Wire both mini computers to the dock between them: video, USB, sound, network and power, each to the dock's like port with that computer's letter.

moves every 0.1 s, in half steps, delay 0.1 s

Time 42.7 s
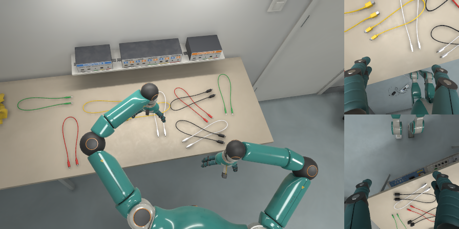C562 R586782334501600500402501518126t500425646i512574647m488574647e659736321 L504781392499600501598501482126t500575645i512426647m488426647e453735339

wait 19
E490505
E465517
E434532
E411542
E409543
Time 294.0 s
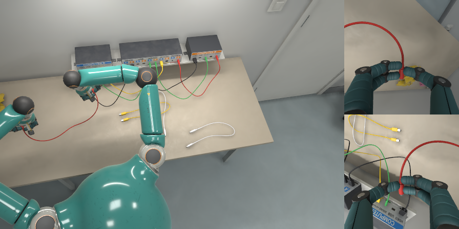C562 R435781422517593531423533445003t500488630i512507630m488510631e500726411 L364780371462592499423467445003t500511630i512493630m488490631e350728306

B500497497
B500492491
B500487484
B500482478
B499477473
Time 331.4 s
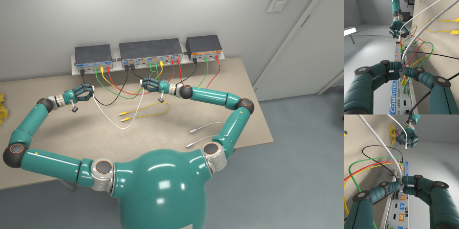C562 R491784444402505521493401492002t500489630i512508630m488509631e619775407 L432781430588503547497600500002t500511629i512492629m488491631e382751333

R480516580 L477514583e517526577
R488510559 L487510563500498498500e517520558
R494506538500502500500 L492510539
R497502516 L496502518
hold
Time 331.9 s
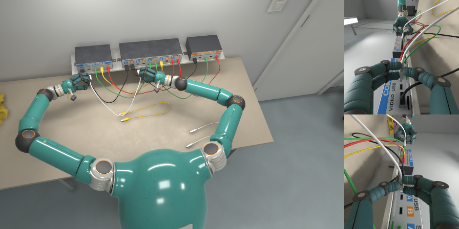C562 R487787457403504523494400493002t500489630i512508630m488509631e612774412 L429784445587500549500600500002t500511629i512493629m488491631e385756347

R500500500 L500500500
hold
hold
hold
hold
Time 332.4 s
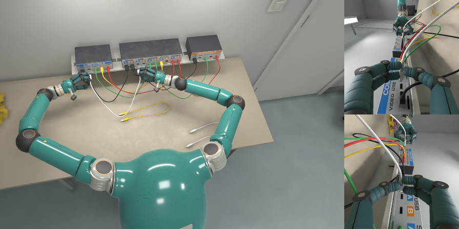C562 R487787458403504524494400493002t500489630i512508630m488509631e612774412 L429784445587500549500600500002t500511629i512493629m488491631e385756347

hold
hold
hold
hold
hold
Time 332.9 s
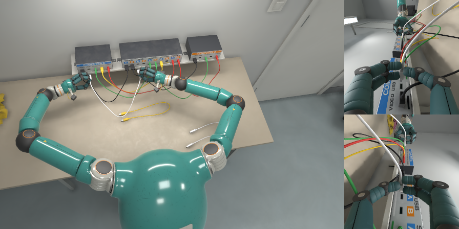C562 R487787457403504524494400493002t500489630i512508630m488509631e612774412 L429784445587500549500600500002t500511629i512493629m488491631e385756347

R499498506497500504500 L499500506500500502500
R500498512496500507500 L497500514501502504500
R498500520494502511500 L496502522501504504500
R497500524491502515500 L493502525501504504500
R497498524491502513500 L495502525
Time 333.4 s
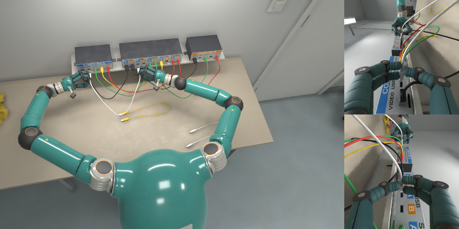C562 R487786461403498524502400498002t500489630i512508630m488509631e610779412 L427785449588503547496600500002t500511629i512493629m488491631e387758352

R496498522494502509500 L496500522500502502500
R496498520 L496500520
R496500518 L496500518
R497498516 L497502516
R499498516 L495500513
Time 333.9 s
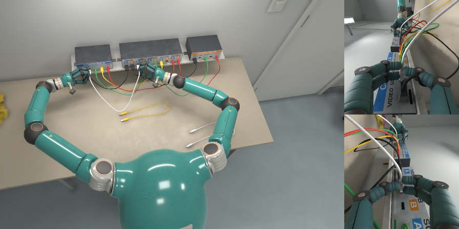C562 R486786465404494526506400501002t500489630i512508630m488509631e608782412 L427785453589504546496600500002t500511629i512493629m488491631e390759356

hold
hold
hold
hold
hold
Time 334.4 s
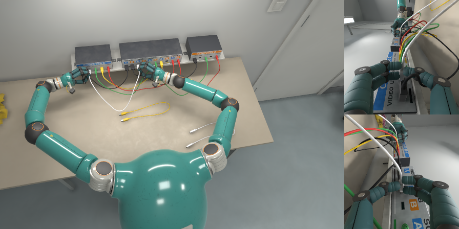C562 R486786466404494526506400501002t500489630i512508630m488509631e607782412 L426785453589504546496600500002t500511629i512492629m488491631e390760357

hold
hold
hold
hold
hold
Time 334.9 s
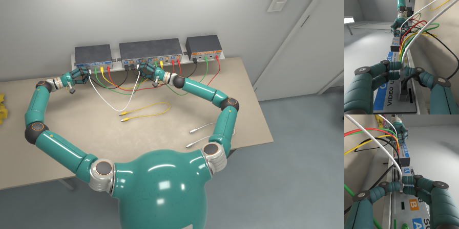C562 R486786466404494526506400501002t500489630i512508630m488509631e607782412 L426785453589504546496600500002t500511629i512492629m488491631e390760357

hold
hold
hold
hold
hold
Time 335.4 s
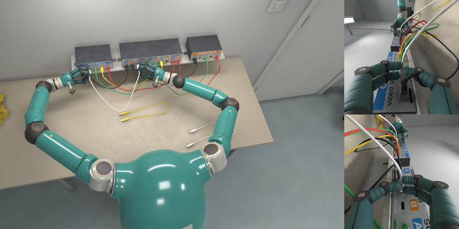C562 R486786466404494526506400501002t500489630i512508630m488509631e607782413 L426785453589504546496600500002t500511629i512493629m488491631e390760357

hold
hold
hold
hold
hold
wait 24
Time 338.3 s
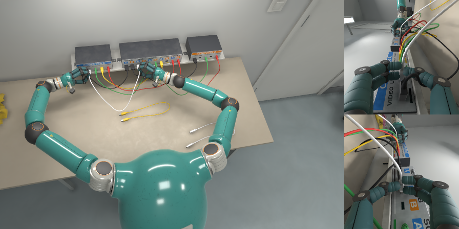C562 R486786466404494526506400501002t500489630i512508630m488509631e607782413 L426785453589504546496600500002t500511629i512493629m488491631e390760357

hold
hold
hold
hold
hold
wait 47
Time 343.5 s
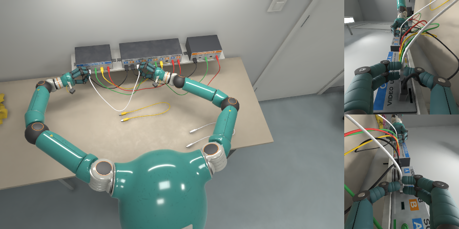C562 R486786466404494526506400501002t500489630i512508630m488509631e607781413 L426785453589504546496600500002t500511629i512493629m488491631e390760357

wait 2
R499500516 L497500514
R498500518 L499500516
R498500520 L498500518
R496500522 L496500522
hold
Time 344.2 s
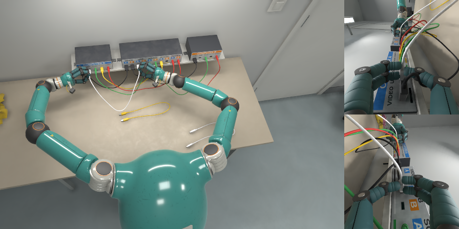C562 R486786466404494526506400501002t500489630i512508630m488509631e606781413 L426785454589504546496600500002t500511629i512493629m488491631e391761358

R498500520
hold
hold
R497502524 L496502522
R496502530 L495502525
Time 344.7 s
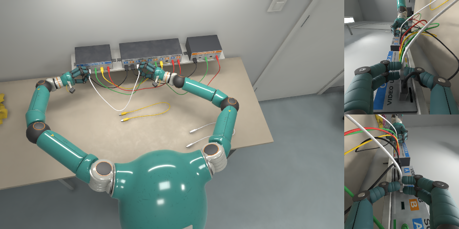C562 R486786466404494526506400501002t500489630i512508630m488509631e606782413 L426785454589504546496600500002t500511629i512493629m488491631e391761359

hold
hold
R499502526
hold
hold
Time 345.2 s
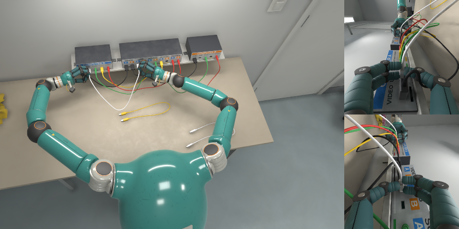C562 R486786467404494527507400500002t500489630i512508630m488509631e606782413 L426785455589504546496600500002t500511629i512493629m488491631e391761360

R500502522 L496502520
R499504524 L496502522
R500504518 L496502518
R502504511 L498502510
R503504507 L499502506
Rt500525479i500480487m500477484
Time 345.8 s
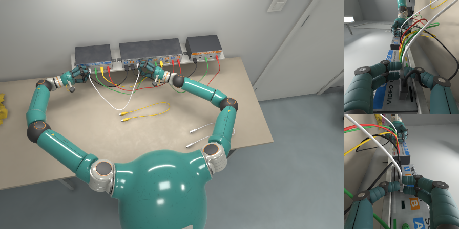C562 R486786467404494527507400500002t500489630i512508630m488509631e606782413 L426785455589504546496600500002t500511629i512493629m488491631e391761359

hold
hold
R501504506 L499502506
R501504504 L500502502
R502504500 L500502500
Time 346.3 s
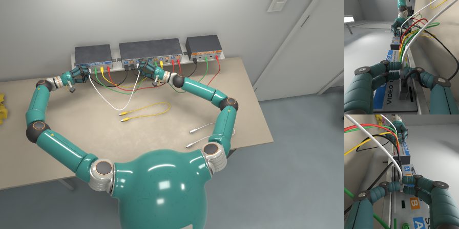C562 R486786467404494527507400500002t500490630i512508630m488510632e606782413 L426785455589504546496600500002t500511629i512493629m488491631e391760358

L500502498
R502502500
hold
hold
hold
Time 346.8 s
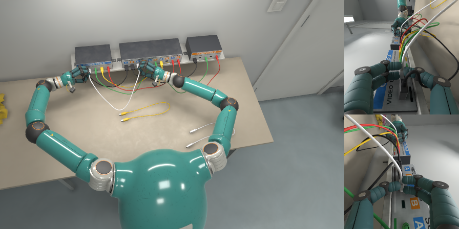C562 R486786467404494527506400500002t500490630i512508630m488510632e606782413 L426785455588504547496600500002t500511629i512493629m488491631e390760358

hold
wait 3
Li500519488
Rt500518485i500486490m500483488 Lt500483486i500512492m500516489
Rt500503494i500500497m500497495 Lt500497496i500499498m500502496
Rt500492500i500509500m500508499 Lt500508501i500490501m500492499
